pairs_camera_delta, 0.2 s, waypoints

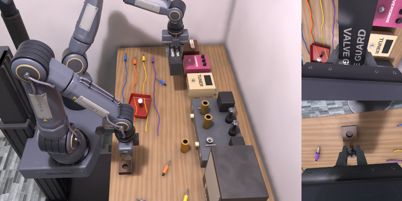R -85 200 1091, 1 66 75, -4 -75 66, 20. L 106 -213 1334, 1 66 75, 100 -4 2, 49. Base. Camera 1050, -1 -66 -75

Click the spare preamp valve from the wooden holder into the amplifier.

R: position x=+44 y=-21 z=-2 rotation rx=-0.1 ry=-0.1 rz=+0.2 grip=-20 | L: position x=+1 y=+0 z=+0 grip=-10 | base forward=+0 left=+0 turn_left=+0.0
